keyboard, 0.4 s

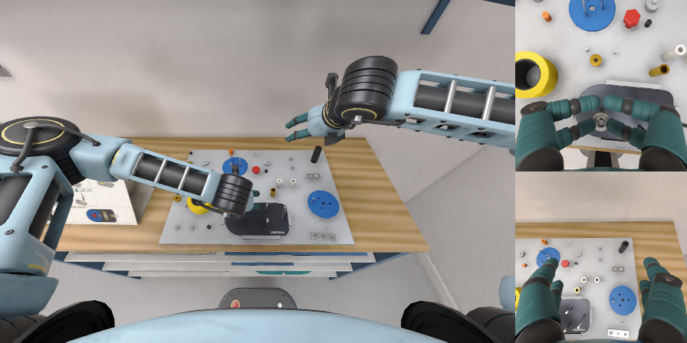R 151 298 371, 0 80 60, 100 0 0, 112, tips 19 -66 131, 19 66 131, -19 66 131, -19 -66 131. L -56 490 263, -4 91 41, 100 0 8, 2, tips 19 9 106, 19 -9 105, -19 -14 109, -19 14 109. Base. Head 0 52. Camera 576, 0 78 62, 100 0 0

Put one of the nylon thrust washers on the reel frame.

L> f9
